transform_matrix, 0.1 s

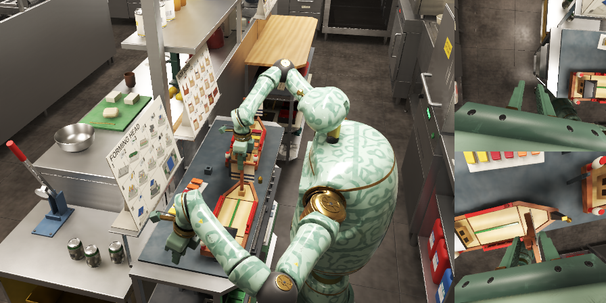R 378 -170 1098, 1 1 -100, 0 -100 -1, 39. L 424 398 1177, 25 -5 -97, -18 -98 0, 24. Base. Camera 69 1137 2081, 22 -79 -57, -97 -26 -2
right matrix: 1.000 -0.001 0.010 0.378 -0.001 -1.000 0.006 -0.170 0.010 -0.006 -1.000 1.098; gripper: 0.039
left matrix: 0.952 -0.176 0.250 0.424 -0.169 -0.984 -0.049 0.398 0.255 0.004 -0.967 1.177; gripper: 0.024
base: 0.000 0.000 0.000

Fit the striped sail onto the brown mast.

right matrix: 1.000 -0.001 0.011 0.378 -0.001 -1.000 0.006 -0.170 0.011 -0.006 -1.000 1.098; gripper: 0.048
